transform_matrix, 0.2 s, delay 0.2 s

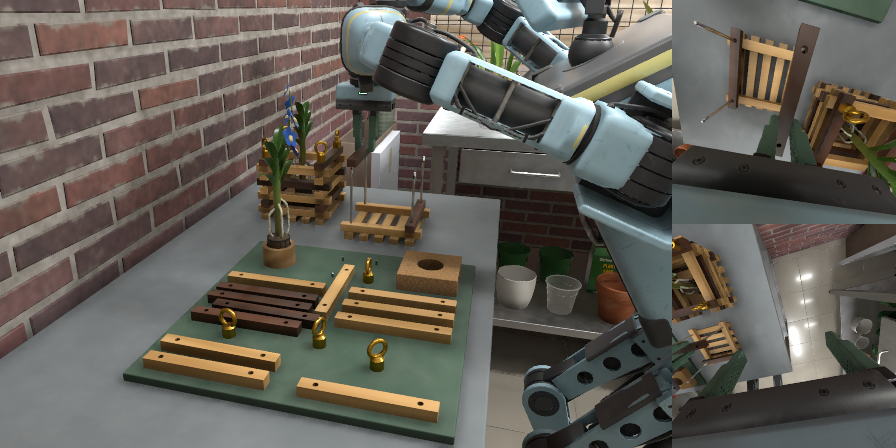R 534 -284 287, 0 0 -100, 0 -100 0, 110. L 524 -27 164, 0 0 -100, 100 1 0, 17. Base. Camera 253 1066 433, 27 -89 -36, -96 -29 0
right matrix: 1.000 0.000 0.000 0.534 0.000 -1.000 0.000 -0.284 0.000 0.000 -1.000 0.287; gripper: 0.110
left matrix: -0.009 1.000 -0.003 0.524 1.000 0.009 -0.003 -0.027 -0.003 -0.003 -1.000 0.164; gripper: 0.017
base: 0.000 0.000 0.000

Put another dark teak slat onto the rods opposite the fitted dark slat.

right matrix: 1.000 0.000 0.001 0.534 0.000 -1.000 0.000 -0.284 0.001 0.000 -1.000 0.287
left matrix: -0.009 1.000 -0.001 0.528 1.000 0.009 -0.003 -0.026 -0.003 -0.001 -1.000 0.155; gripper: 0.000
